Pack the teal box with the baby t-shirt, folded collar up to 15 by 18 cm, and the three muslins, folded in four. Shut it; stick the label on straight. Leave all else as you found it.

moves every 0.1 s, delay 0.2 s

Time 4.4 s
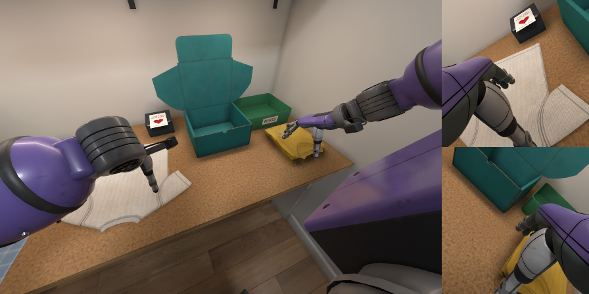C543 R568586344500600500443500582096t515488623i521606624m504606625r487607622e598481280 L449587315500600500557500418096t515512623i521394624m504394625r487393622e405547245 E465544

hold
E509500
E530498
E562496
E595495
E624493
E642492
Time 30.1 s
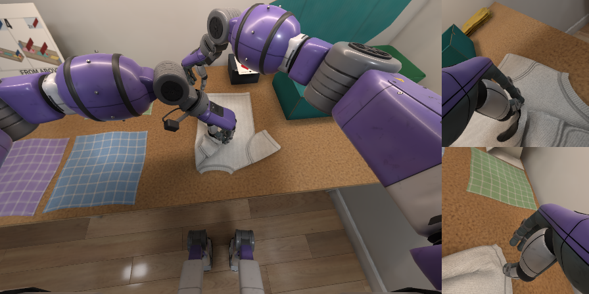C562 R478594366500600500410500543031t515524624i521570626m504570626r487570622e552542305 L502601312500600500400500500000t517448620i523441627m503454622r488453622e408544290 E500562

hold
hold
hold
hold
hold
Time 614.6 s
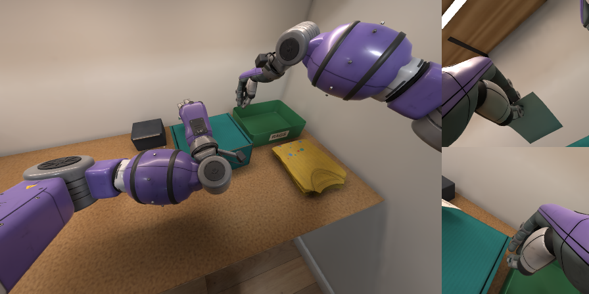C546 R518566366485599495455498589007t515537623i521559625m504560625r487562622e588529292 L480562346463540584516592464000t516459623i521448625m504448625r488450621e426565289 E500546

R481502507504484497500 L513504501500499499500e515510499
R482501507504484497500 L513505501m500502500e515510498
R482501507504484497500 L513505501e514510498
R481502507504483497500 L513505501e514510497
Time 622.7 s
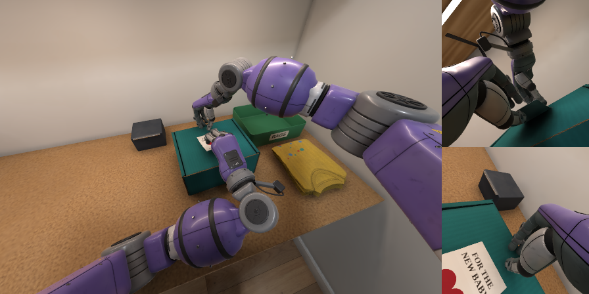C546 R486584359500600500416500554013t515532624i521561626m504561625r487562622e565538301 L498577329462553576523585452012t515468625i521441625m504441625r487441622e453599262 E500546

R504487497 Li500505500m500504500r500505500
R505487497 L500502500i500505500m500504500
R504489498 Lm500504500
R502494500 L500501500t500496499i500502499m500499500r500503500
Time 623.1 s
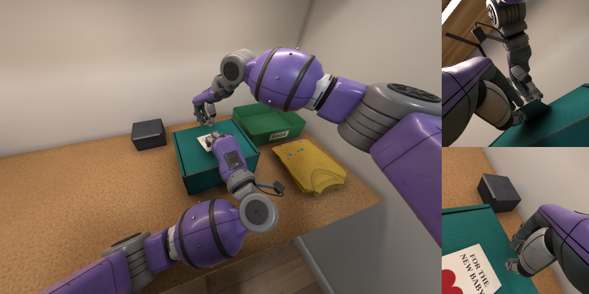C546 R487579358500600500416500554014t515532624i521561626m504561625r487562622e566535301 L498578329462553576523585452006t515468624i521447626m504446625r487448622e453599262 E500546

Lt501492498i500503498m500499499
R500500500 Lt501489497i500504498m500500499
hold
Li499504498m500502499r500501500
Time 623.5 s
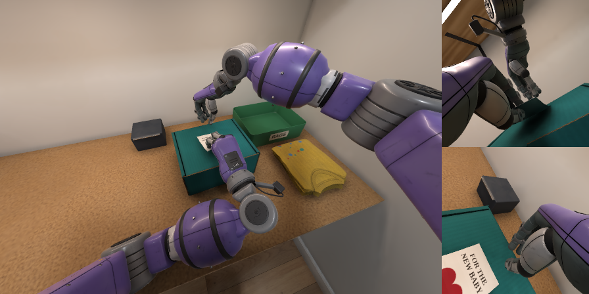C546 R488576358500600500416500554014t515532624i521561626m504561625r487562622e567534300 L498578329462553576523585452000t515463623i521450624m504447624r487451622e453599262 E500546

Li499505498m500503499
L500501500
R500501500e500498499 Le499496498
Re499495498 L500501500t501494498e498492496
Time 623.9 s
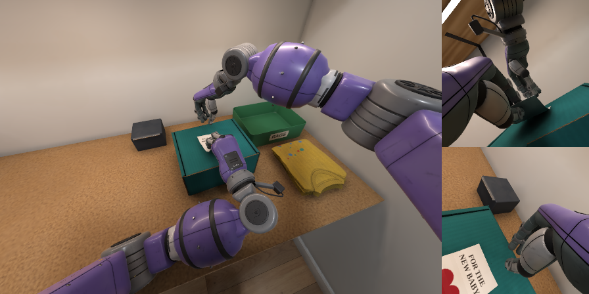C546 R488576358500600500416500554014t515532624i521561626m504561625r487562622e567534300 L498578329462553576523585452000t515462623i521450624m504448624r487452622e453599262 E500546

R500501500e498493498 L500501500i500505498e497488495
Re498492497 Le497486494
Re497490497 Le497483493
Re497490496 Le497481493
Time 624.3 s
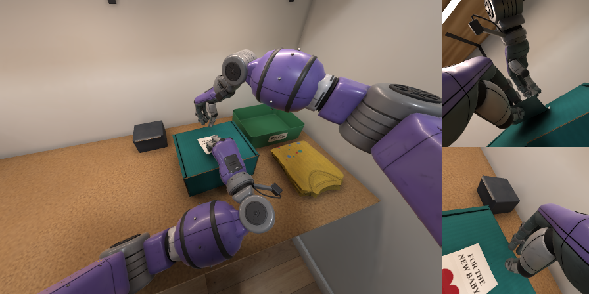C546 R488581359500600500416500554014t515532624i521561626m504561625r487562622e567536301 L498583330462553576523585453000t515462623i521450624m504448624r487452622e452600261 E500546

Re496490496 Le497481494
Re496490496 Lr500501500e498482494
R499500500e496491496 L500500500e499484495
Re497492497 L500499500e499487496
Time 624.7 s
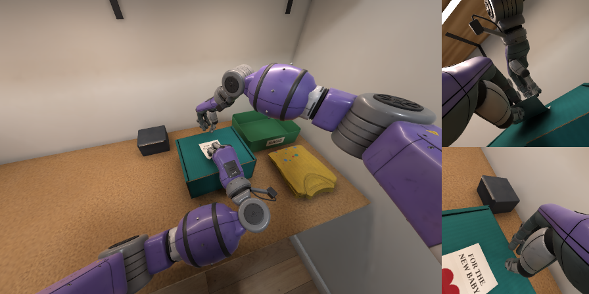C546 R488589361500600500416500554014t515532624i521561626m504561625r487562622e566541302 L498591333462553576523585453000t515462623i521450624m504448624r487452622e451601261 E500546

R500499500e498494498 L500499500e500491497
Le500495498
hold
R500500500
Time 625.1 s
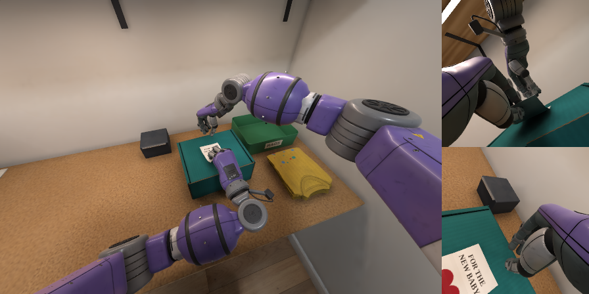C546 R488595363500600500416500554014t515532624i521561626m504561625r487562622e564543302 L498597334462553576523585452000t515462623i521450624m504448624r487453622e451601261 E500546

hold
hold
R503496502 L499496501501500500500
R507493503500500501500 L499493501502501500500
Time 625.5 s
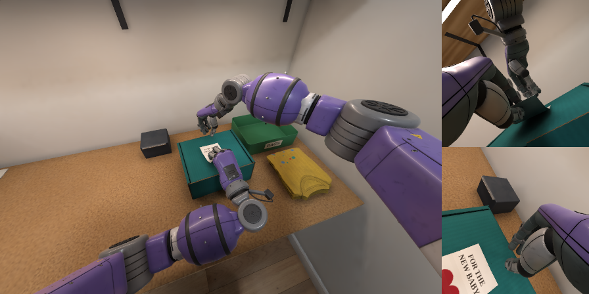C546 R488595363500600500416500554014t515532624i521561626m504561625r487562622e564543302 L498597334462553576523585452000t515462623i521450624m504448624r487453622e451601261 E500546

R510490505 L500494501
R512489507 L500497501501500500500
R513489507501500501500 L499495502502500500500
R513490507 L498490504504501500500
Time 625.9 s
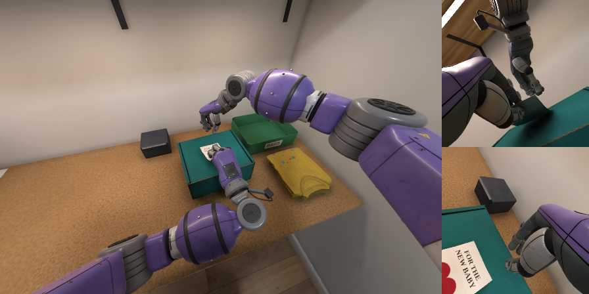C546 R491592364499600500416499554014t515532624i521561626m504561625r487562622e566542302 L498595335463552577523586454000t515462623i521450624m504448624r487453622e450600261 E500546

R514491507 L498488505504501500500
R515492506500500501500 L497488506504501499500
R517493504 L496488507504501499500
R517494503501500501500 L496489508505501500500
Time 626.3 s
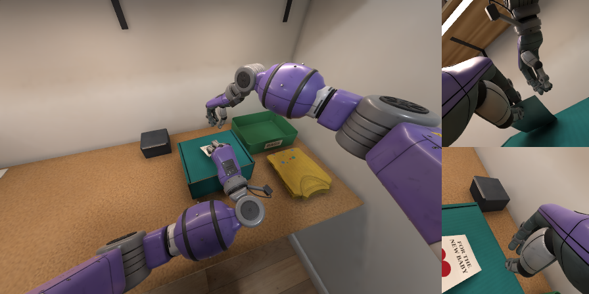C546 R497588368498600501416498554014t515532624i521561626m504561625r487562622e568540301 L498591337464548580522588458000t515462623i521450624m504448624r487453622e449600263 E500546

R514496502 L496490509505501500500
R510498501 L496491509504501500500
R505499501 L496493508503501500500
L497495506502501500500
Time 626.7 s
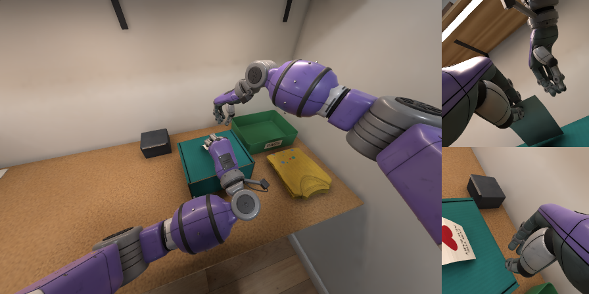C546 R503586369497600502416496554014t515532624i521561626m504561625r487562622e573540300 L496586340465543584522590463000t515462623i521450624m504448624r487453622e447598265 E500546

hold
hold
hold
L500506499500500499500
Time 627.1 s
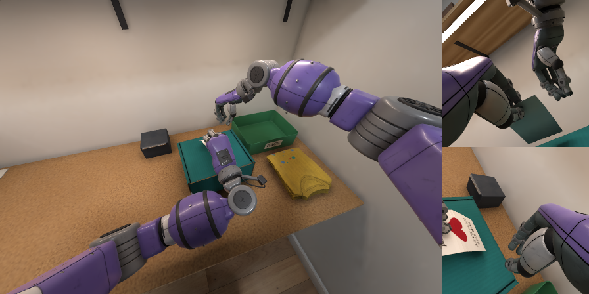C546 R504586369497600502416496554014t515532624i521561626m504561625r487562622e574540300 L495584342466541585522591465000t515462623i521450624m504448624r487453622e446597266 E500546

L500510499501500498500i499506498e500501499
L501511499e500501499
L500509499e500501499
L501509497499500499500
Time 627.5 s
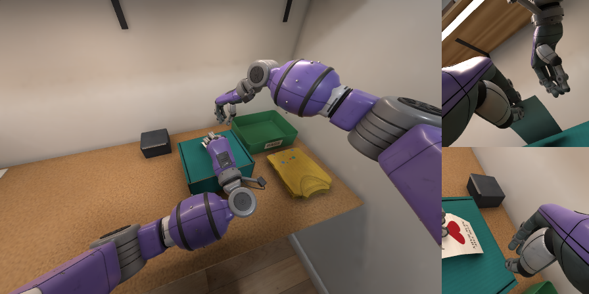C546 R504586369497600502416497554014t515532624i521561626m504561625r487562622e574540300 L495587342467540585524591466000t515462623i521451625m504448624r487453622e446598266 E500546

L502508496498500499500
L503508495497500499500
L502509494497500499500t500493498
L502509494497500498500
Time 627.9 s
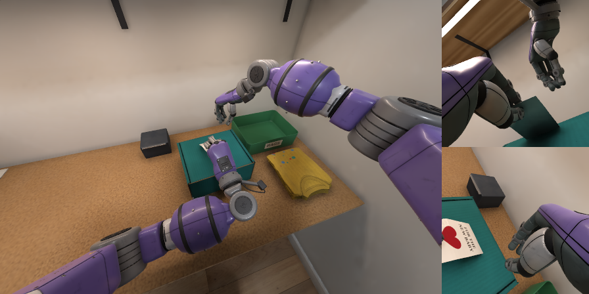C546 R504585369497600502416497554014t515532624i521561626m504561625r487562622e574540300 L496590341467542585524590465000t515462623i521451625m504448624r487453622e446598264 E500546

L502509495496501498500
L502508496496501499500
L501507496497500499500
L501507497497500499500
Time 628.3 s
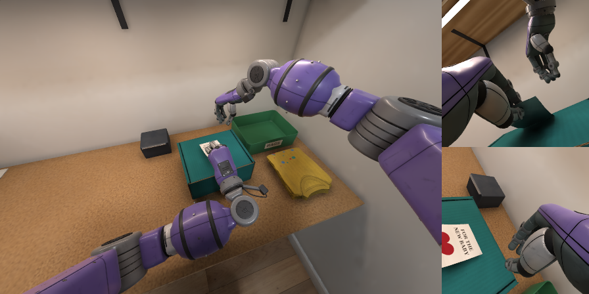C546 R504585369497600502416497554014t515532624i521561626m504561625r487562622e573540300 L496594338469547583526588460000t515462623i521451625m504448624r487453622e447600262 E500546

L501506498498500499500
hold
L500501500
hold
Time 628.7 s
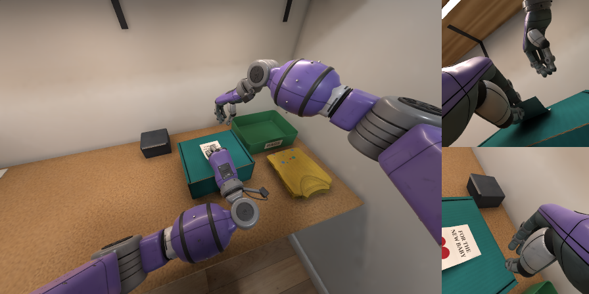C546 R504585369497600502416497554014t515532624i521561626m504561625r487562622e574540300 L497597337470550581527586457000t515462623i521451625m504448624r487453622e447601261 E500546

hold
R495502495
R489506491
R484510486499500499500e498500500
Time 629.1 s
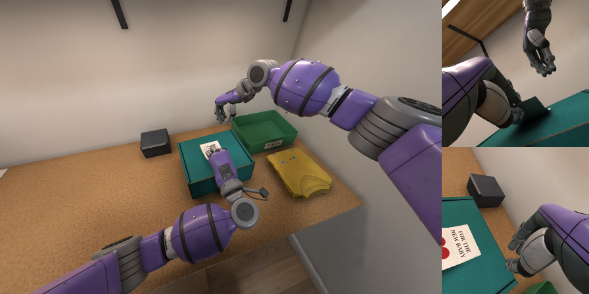C546 R504586369497600502416497554014t515532624i521561626m504561625r487562622e574540300 L497597337470550581527586457000t515462623i521451625m504448624r487453622e447601261 E500546

R481513484e497501501
R481515483
R482518483499500499500
R484518483
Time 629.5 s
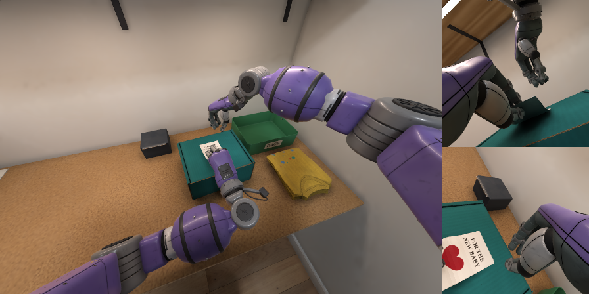C546 R497590363498600501416498554014t515532624i521561626m504561625r487562622e573541300 L497597337470550581527586457000t515462623i521451625m504448624r487453622e447600261 E500546

R486520484499500499500
R490517488
R493513492
R497510495
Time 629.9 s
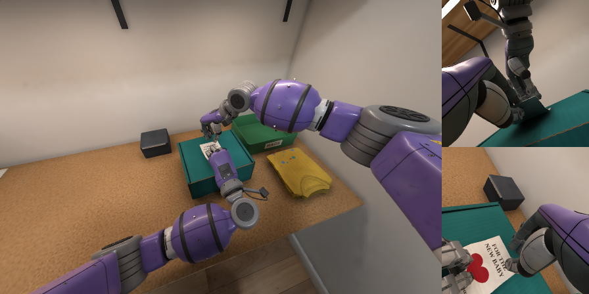C546 R491598356499600500416499554014t515532624i521561626m504561625r487562622e572544300 L497597337470550581527586457000t515462623i521451625m504448624r487453622e447601261 E500546

R499508497
R501506499
R501505500500500499500
hold
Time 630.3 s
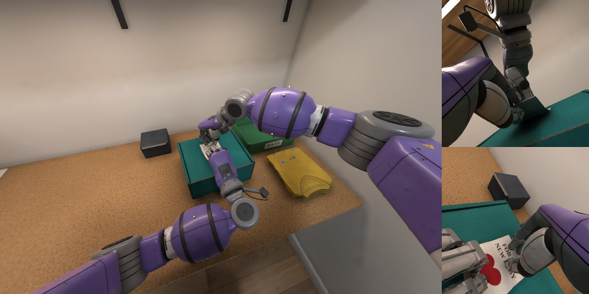C546 R489602354499600500416500554014t515532624i521561626m504561625r487562622e571546299 L497597337470550581527586457000t515462623i521451625m504448624r487453622e447601261 E500546

hold
R500502500
Ri501500500
Lt501495499i500505498m500501500
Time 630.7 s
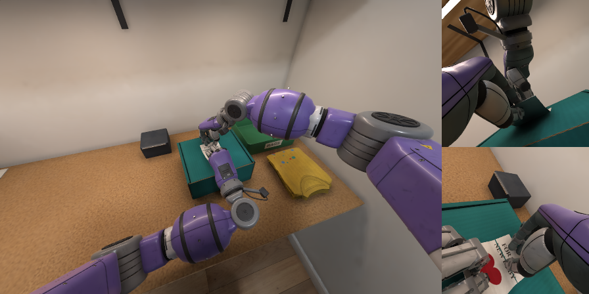C546 R490602354500600500416500554013t515532624i521561626m504561625r487562622e571547299 L497597337470550581527586457000t515462623i521451625m504448624r487453622e447601261 E500546

Lt500498499i500502499
Lt500501500i500499500m500499500r500499500
Lt500501500i500498500m500498500r500498500
Ri499500500 Lt500502500i500498500m500497500r500497500
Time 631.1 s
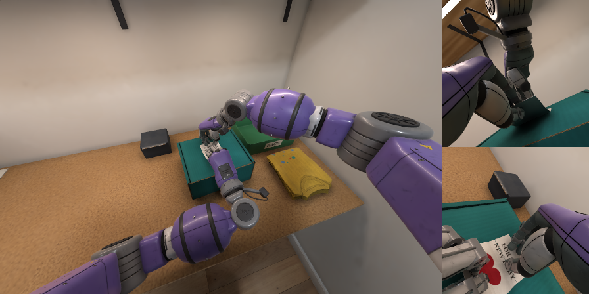C546 R490602354500600500416500554013t515532624i522561625m504561625r487562622e571547299 L497597337470550581527586457000t515462623i521451625m504448624r487453622e447601261 E500546

Lt500503500i500497500m500497500r500497500
Lt500507500i500492500m500493500r500493500
Lt500509501i500489501m500492501r500491500
Lt500509501r500487500
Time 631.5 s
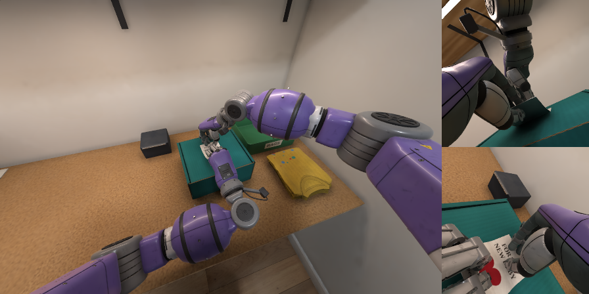C546 R489602354500600500416500554013t515532624i521560625m504561625r487562622e571547299 L497597337470550581527586457003t515465623i521448625m504445624r487450622e447601261 E500546

Lt501507501r500491500
Lt501505501i500498500m500498500
hold
hold
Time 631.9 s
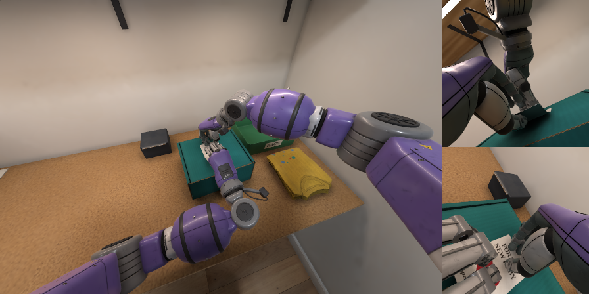C546 R489602354500600500416500554013t515532624i521560625m504561625r487562622e571547299 L497597337470550581527586457022t514475624i521438625m504438625r487437622e447601261 E500546

Ri501501500 Lt501499500
Lt502498500
Lt502498500
L500498500t502498500
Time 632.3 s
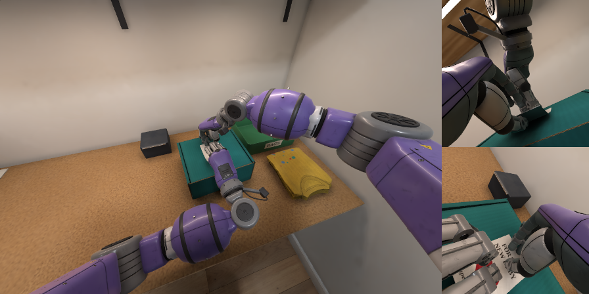C546 R489603354500600500416500554013t515532624i521561625m504561625r487562622e571547299 L497597337470550581527586457025t514477625i521437625m504437625r487436622e447601261 E500546

Rt500505499i500498500m500499500 L501496500t502498500
Rt501509498i499495499m500498500 L501496499t502498500
Rt501510497i499494498m500498499 L501497498
Rt500496501i500502500m500501500 L501497497t501498499
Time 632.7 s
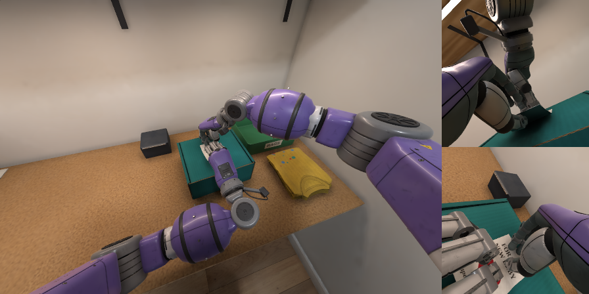C546 R490603354500600500416500554010t515535624i521560625m504561625r487562622e571547299 L497596337470550581527586457022t515474625i521437625m504437625r487436622e447601261 E500546

L502498496
R500500500i500505502m499503502 L503499495t499498499
Rt499495501i500504501 L503499494
Ri500503501 Lt499499500
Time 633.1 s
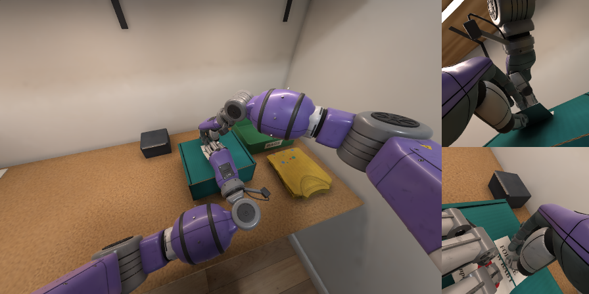C546 R490603354500600500416500554009t516536624i521559624m504560625r487562622e571547299 L497595336470550581527586457021t516473624i521437625m504437625r487436622e448601260 E500546

Ri500503501
Rt499498501 Lt499499500
Rt500500501 Lt499498500
Rt500501500
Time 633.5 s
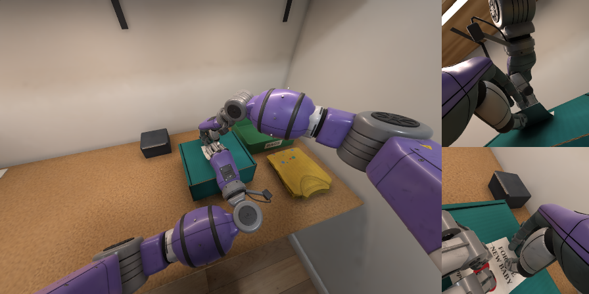C546 R490602354500600500416500554014t515532624i521561625m504561626r487562622e571547300 L498595335470550581527586457020t515472624i521437625m504437625r487436622e448601260 E500546

Rm501500500
hold
R500498500i501502501
R500495500500499500500 L500501500
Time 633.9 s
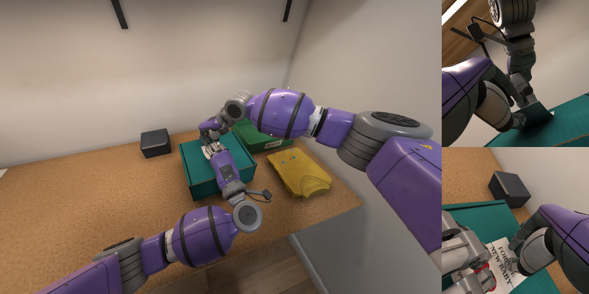C546 R490602354500600500416500554014t515533625i521561625m504562626r487562622e571547300 L498595335470550581527586457018t515470624i521437625m504437625r487436622e448601260 E500546

R501494500500494501500i500501501 L500502501
R502495499500488501500i500498499
R503498498500485501500e499500500 L500502501
R502499498501484501500 L499502501
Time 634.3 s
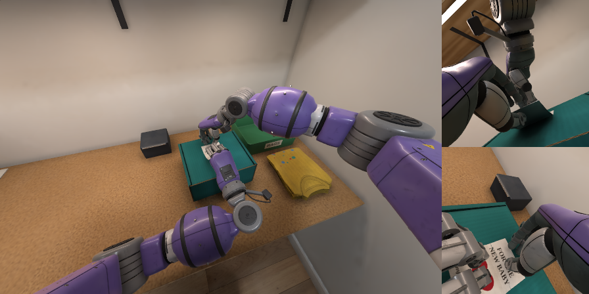C546 R490601354500600500413500549014t515533624i521563627m505562626r487562622e571546299 L498596335470550581527586457018t515470624i521437625m504437625r487436622e448601260 E500546

R502499498501484501500 L499503500
R501500498500484501500
R501500499500484500500 L500501500
R501501499500484500500
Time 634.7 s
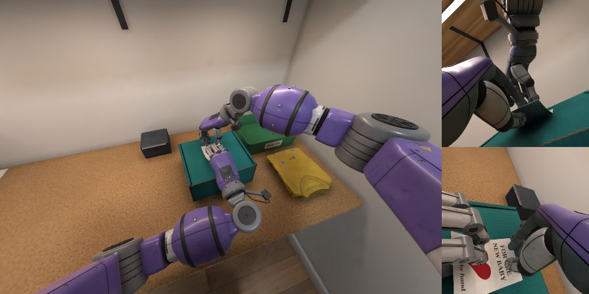C546 R491600353498600501404498528013t515533624i522561625m505562626r487562622e571548299 L498597335470550581527586457018t515470624i521437625m504437625r487436622e448601260 E500546

R502501499500484501500
R501501498500485501500
R501502499500484501500
R500502499500485501500
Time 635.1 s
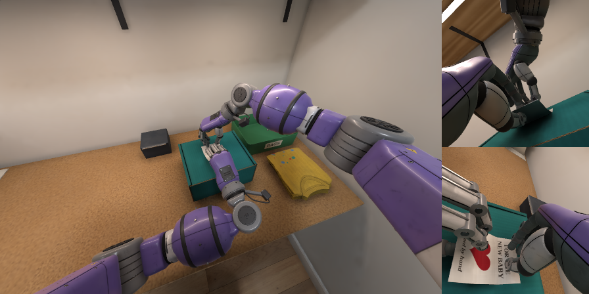C546 R491601353497600500400497505013t515533624i522561625m505562626r487562622e566549300 L498597335470550581527586457018t515470624i521437625m504437625r487436622e448601260 E500546

R501504500500490500500
R501505500
R500505500
R500504500
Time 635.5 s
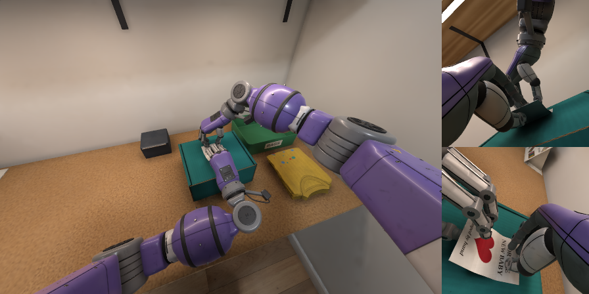C546 R492602352496600499401496487013t515533624i522561625m505562626r487562622e561550301 L498597335470550581527586457018t515470624i521437625m504437625r487436622e448601260 E500546

R500503500
hold
hold
hold
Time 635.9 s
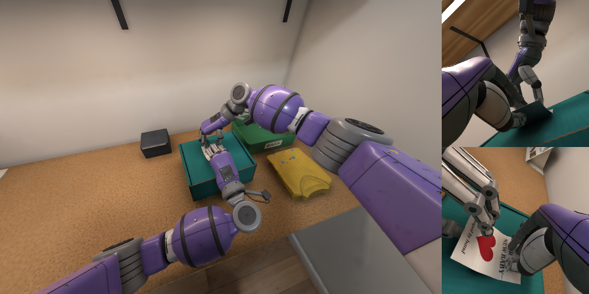C546 R492603352496600499401496487013t515533624i522561625m505562626r487562622e560551301 L498597335470550581527586457018t515470624i521437625m504437625r487436622e448601260 E500546

L500500501493501498500e499499503
L500499502487502496500
L499499503485501495500
L499500502485501495500
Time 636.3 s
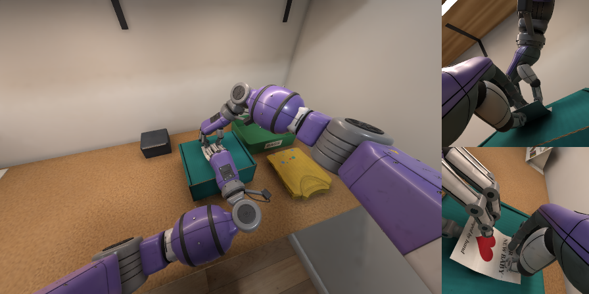C546 R491603352497600499401496487013t515533624i522561625m505562626r487562622e560551301 L498597335471556578529583451018t515470624i521437625m504437625r487436622e448601260 E500546

L500500502484501495500
L500500502483501495500
Rt499500500 L500500502484501495500
L499501502484501495500e507497507
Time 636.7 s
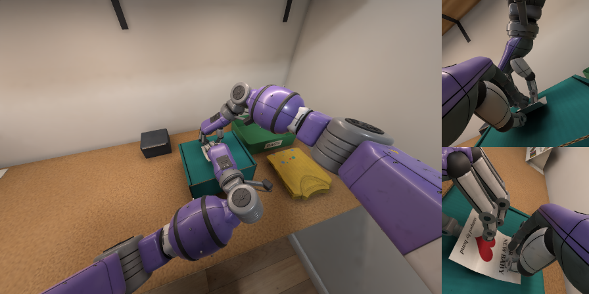C546 R492603352497600499401497487013t515533624i522561625m505562626r487562622e561551301 L498598336477574563533567434018t515470624i521437625m504437625r487436622e449601260 E500546

L500501502484501495500
L500501503484500496500
L500501502485500496500
L500501502486500496500
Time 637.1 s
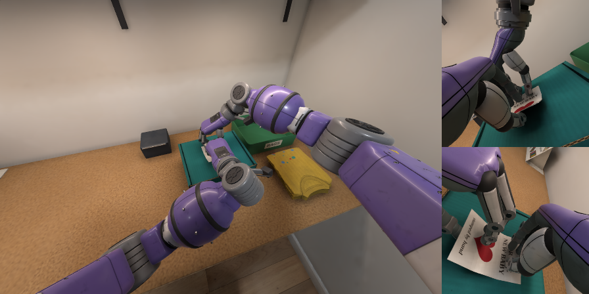C546 R492603352497600499401497487013t515533624i522561625m505562626r487562622e561551301 L498598336484588544536547420018t515470624i521437625m504437625r487436622e453600263 E500546

L500501501488500496500
Rt499499500 L500501501489500497500
L499501501493500498500
hold
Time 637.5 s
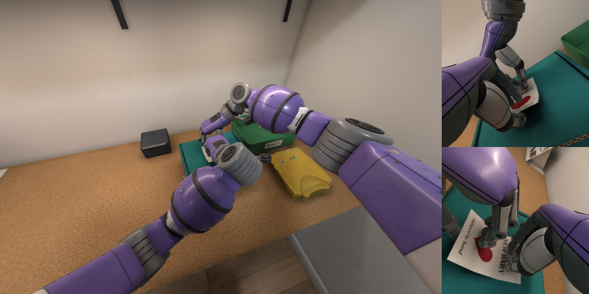C546 R492603352497600499401497487013t515533624i522561625m505562626r487562622e561551301 L498599336489596526539528412018t515470624i521437625m504436625r487436622e458598265 E500546

L500500500
hold
hold
Rt499500501 L500500499499500500500
L500501499498500499500
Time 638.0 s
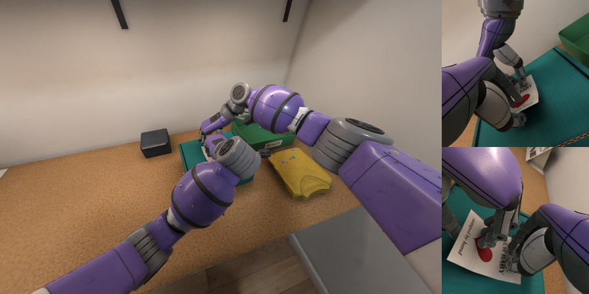C546 R491603352496600499401496487013t515533624i522561625m505561626r487562622e561551301 L498599336490597522539524411018t515470624i521437625m504436625r487436622e459598266 E500546

L501500499498500499500
L501500498498500499500
L501500498
Rt499499500 L501501498
